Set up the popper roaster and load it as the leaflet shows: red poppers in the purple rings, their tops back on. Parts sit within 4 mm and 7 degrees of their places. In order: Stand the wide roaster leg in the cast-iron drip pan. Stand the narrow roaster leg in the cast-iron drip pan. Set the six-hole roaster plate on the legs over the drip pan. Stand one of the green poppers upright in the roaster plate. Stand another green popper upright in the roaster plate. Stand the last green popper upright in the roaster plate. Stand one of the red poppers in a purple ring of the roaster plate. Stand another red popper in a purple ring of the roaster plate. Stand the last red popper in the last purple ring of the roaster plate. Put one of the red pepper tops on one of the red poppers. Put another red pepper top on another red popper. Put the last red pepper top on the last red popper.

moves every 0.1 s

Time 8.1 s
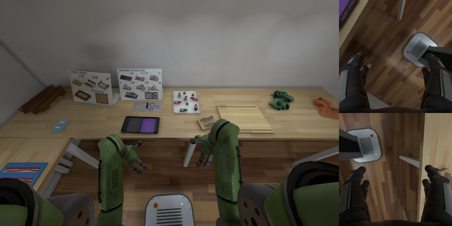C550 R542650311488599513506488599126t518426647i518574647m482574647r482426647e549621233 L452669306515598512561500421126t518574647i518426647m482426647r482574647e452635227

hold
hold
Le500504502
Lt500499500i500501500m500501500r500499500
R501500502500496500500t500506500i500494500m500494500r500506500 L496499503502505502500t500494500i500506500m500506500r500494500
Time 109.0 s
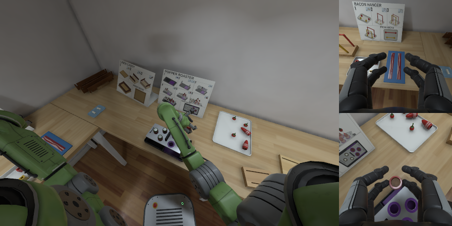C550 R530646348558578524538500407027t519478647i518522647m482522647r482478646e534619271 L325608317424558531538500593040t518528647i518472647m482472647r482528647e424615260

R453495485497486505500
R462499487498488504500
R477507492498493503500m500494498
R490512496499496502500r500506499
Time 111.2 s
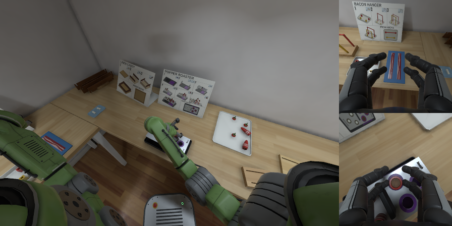C550 R512661344548582531554500416029t519478647i518522647m482523647r482478646e531627267 L325608318424558531538500593040t518528647i518472647m482472647r482528647e424615260

Rm500502499r500498499
Rm500503499r500497499
Rm500503500r500497500
Rm500503501r500496501
Rm500503501
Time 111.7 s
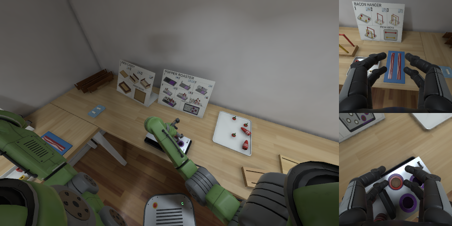C550 R512661344548582531554500416041t519471647i518529647m482527646r482473646e531627267 L325608317424558531538500593040t518528647i518472647m482472647r482528647e424615260

Rr500497501
R501498499
R501489499r500499500
R502479499
R507474498499500502500
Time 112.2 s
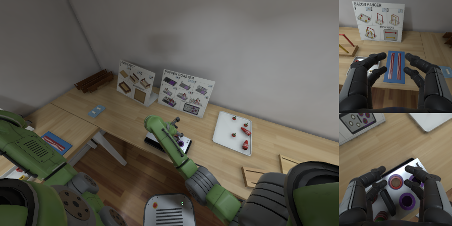C550 R512659344548582531554500416041t519471647i518529647m482528646r482472647e531625267 L325608317424558531538500593040t518528647i518472647m482472647r482528647e424615260

R515475497498499503500
R532485496495497506500
R547496496493496509500
R557503495492495511500
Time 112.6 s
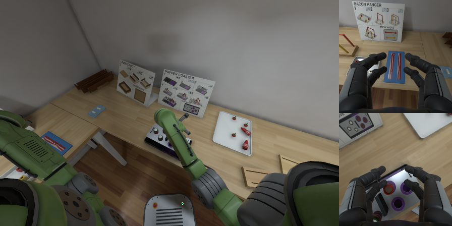C550 R524651343539588527557500418041t519471647i518529647m482528646r482471647e538623264 L326608317424558531538500593040t518528647i518472647m482472647r482528647e424615260

R559504494492494510500
R560504494494494508500
R560505494495494507500
R560505493495494505500
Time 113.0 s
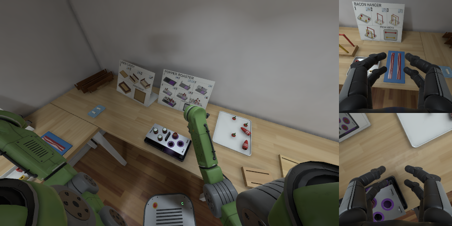C550 R547653341525594522564501423041t519471647i518529647m482528646r482471647e546625258 L325607318424558531538500593040t518528647i518472647m482472647r482528647e423615260

R560505493496494504500
R559505494497495502500
R560506494498495501500
R560506493499494501500
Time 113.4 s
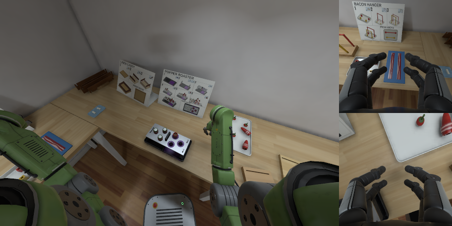C550 R571656338519596519570500429041t519471647i518529647m482528646r482471647e551625256 L325608318424558531538500593040t518528647i518472647m482472647r482528647e424615260

R560505493500494500500
R559505493501494499500
R559505493502494498500
R559505493502494497500
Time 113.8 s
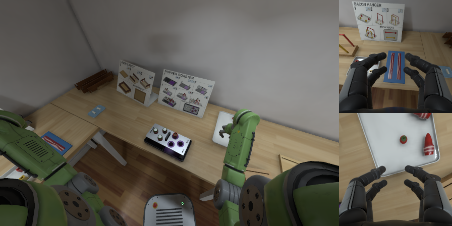C550 R595658336516596521576501435041t519471647i518529647m482528646r482471647e555626258 L325607318424558531538500593040t518528647i518472647m482472647r482528647e424615260

R559505493503494496500
R558505494504494496500
R556506493505495496500
R548509494505496496500
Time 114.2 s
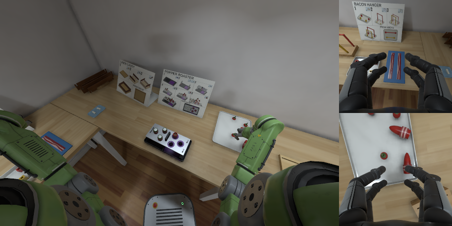C550 R619661333518595527582501442041t519471647i518529647m482528646r482471647e561627260 L325607318424558531538500593040t518528647i518472647m482472647r482528647e423615260

R538513495504496496500
R522516497
R509516499
R502511500501500499500
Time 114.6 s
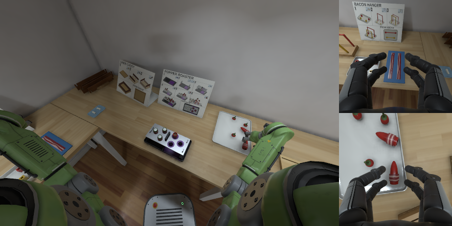C550 R630667332520593531584500445041t519471647i518529647m482528646r482471647e564629261 L325607318424557531538500593040t518528647i518472647m482472647r482528647e423615260

hold
hold
hold
hold
hold
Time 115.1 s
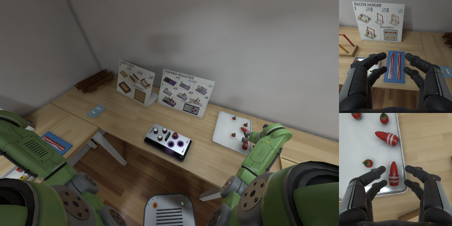C550 R630668332520593531584500445041t519471647i518529647m482528646r482471647e564630260 L325607318424557531538500593040t518528647i518472647m482472647r482528647e423615260

hold
R499500499
hold
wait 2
R498510500500501500500
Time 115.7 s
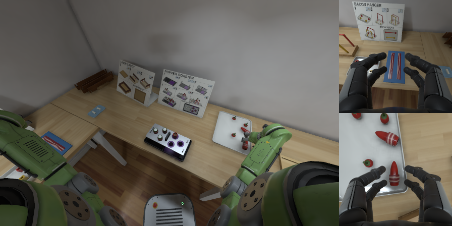C550 R630668332520593531584500445041t519471647i518529647m482528646r482471647e564630260 L325607318424557531538500593040t518528647i518472647m482472647r482528647e423615260

R496521500
R496525500500501500500
R498521499
R499513499
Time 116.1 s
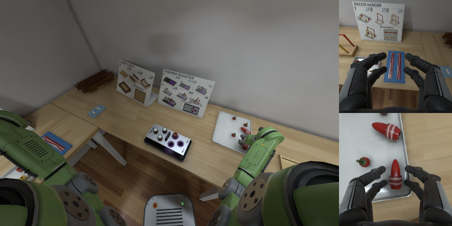C550 R628677333521593531583500444041t519471647i518529647m482528647r482471647e562632259 L325607318424557531538500593040t518528647i518472647m482472647r482528647e423615260

hold
hold
hold
Rt500505500i500495500m500495500r500505500
hold
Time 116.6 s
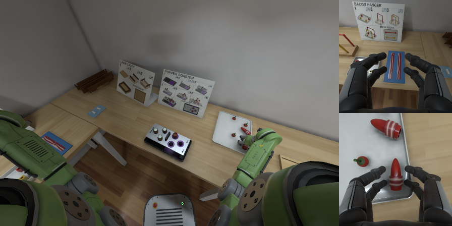C550 R628678333521593531583500444039t519473647i518528647m482527647r482472647e562633259 L325607318424557531538500593040t518528647i518472647m482472647r482528647e423615260

Rt500505500i500495500m500495500r500505500
Rt500504499i500494499m500495499r500506499
Rt500514495i500480493m500480493r500520493
Rt500522491i500469486m500468486r500532486
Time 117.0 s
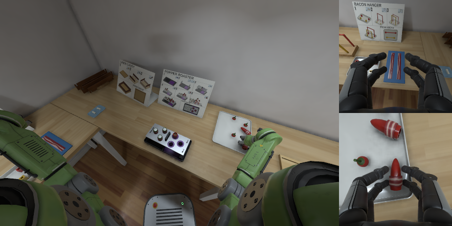C550 R628678333521593531583500444020t519482645i518517645m482522646r482478646e562633259 L325607318424557531538500593040t518528647i518472647m482472647r482528647e423615260

R500494499t500497502i500505502m500500501r500500501
R500486499t500488505i500514505
R501477499i500517506
R500472499i500507502
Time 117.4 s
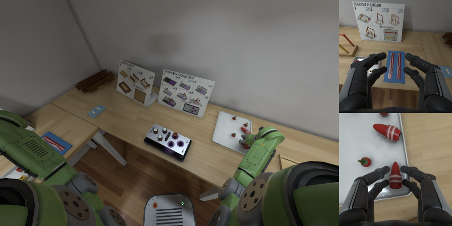C550 R628673332521593531583500444025t519479646i518521646m482523647r482477647e562632259 L325607318424557531538500593040t518528647i518472647m482472647r482528647e423615260

R500470499i500501500r500502499
R500471499
R501474499
R501479500m500498499r500502499
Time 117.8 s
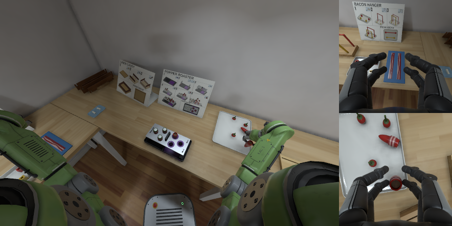C550 R628661332521593531583500444027t519478647i518522647m482523647r482477647e564628261 L325607318424557531538500593040t518528647i518472647m482472647r482528647e423615260

R500486500
Rr500503499
Rm500497499
hold
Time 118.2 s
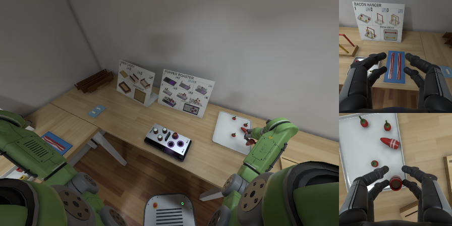C550 R628658333521593531583500444027t519478647i518522647m482523647r482477647e565627261 L325607318424557531538500593040t518528647i518472647m482472647r482528647e423615260

hold
Rm500497499
Rr500503500
R495498502499499500500m500496499r500504500
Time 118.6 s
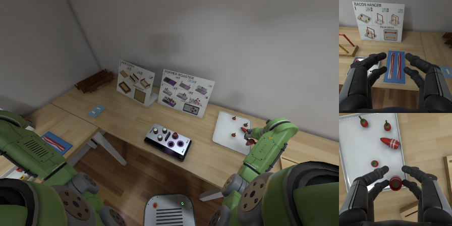C550 R628658333521593531583500444027t519478647i518522647m482523647r482477647e565627261 L325607318424557531538500593040t518528647i518472647m482472647r482528647e423615260

R486497509499497501500
R473495517498494501500r500504499
R461492523497492502500
R451491525497490502500m500496499
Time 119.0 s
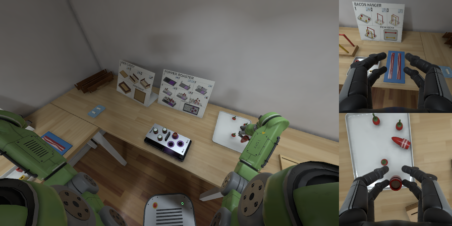C550 R618656339518594530587499450027t519478647i518522647m482523647r482478647e563626264 L325607318424557531538500593040t518528647i518472647m482472647r482528647e423615260

R446491524498489502500
R443491519498489501500r500504498
R442490515499489501500m500495499
R441490510501489501500
